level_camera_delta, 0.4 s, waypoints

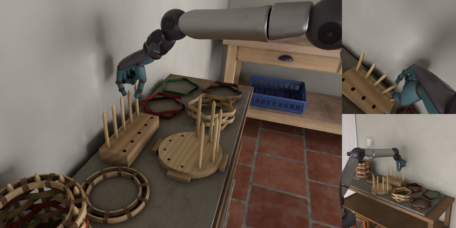R -114 367 732, -7 100 2, -97 -7 21, 7, tips 20 28 125, 21 66 126, 6 35 74, -9 33 67, -20 34 60. Base. Camera 525, 1 52 86, 100 -1 0

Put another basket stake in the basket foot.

R500509500500500500499t500501500i500499500m500500500r500500500l501500500 B500500500
